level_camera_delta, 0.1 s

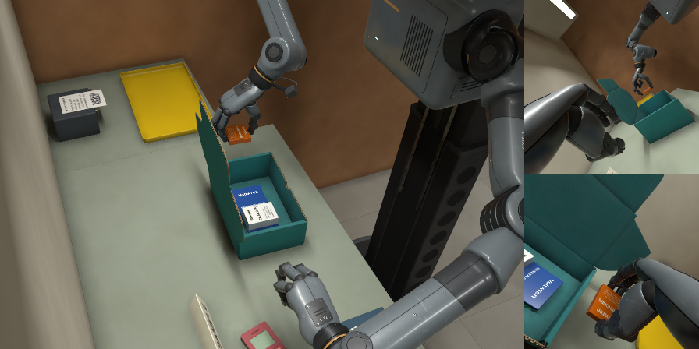R -17 853 1009, -1 100 0, -94 -1 -33, 50, tips 17 13 124, 26 79 124, 6 79 125, -14 43 56. L 97 823 543, -34 71 62, 34 71 -62, 30, tips 17 -24 124, 26 -70 125, 6 -70 125, -13 -40 67. Base. Camera 979, 4 70 71, 100 -5 0

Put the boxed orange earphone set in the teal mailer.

R517500451500500500485t502520497i499490499m500491498r500500500 L500500500500500500501t500500500i500500500m500500500r500500500
